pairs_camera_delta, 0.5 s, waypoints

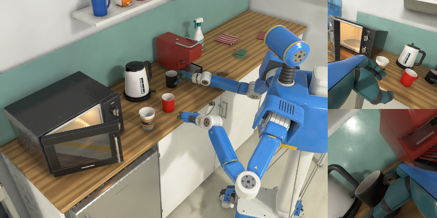R 58 -201 2220, -93 36 -12, -32 -58 75, 96, tips 15 -12 123, 21 106 124, 4 106 125. L 129 28 1724, 6 -9 99, 100 1 -5, 42, tips 15 -19 124, 21 -75 126, 4 -75 125. Base. Camera 2171, -3 -78 -62

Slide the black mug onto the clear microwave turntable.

R: position x=+0 y=+0 z=+0 grip=-15 thumb thumb_x=+0 thumb_y=+11 thumb_z=+1 index index_x=+0 index_y=-12 index_z=+1 middle middle_x=+0 middle_y=-11 middle_z=+0 | L: position x=+0 y=+0 z=+0 grip=+1 thumb thumb_x=+0 thumb_y=+0 thumb_z=+0 index index_x=+0 index_y=+0 index_z=+0 middle middle_x=+0 middle_y=+0 middle_z=+0 | base forward=+0 left=+0 turn_left=+0.0
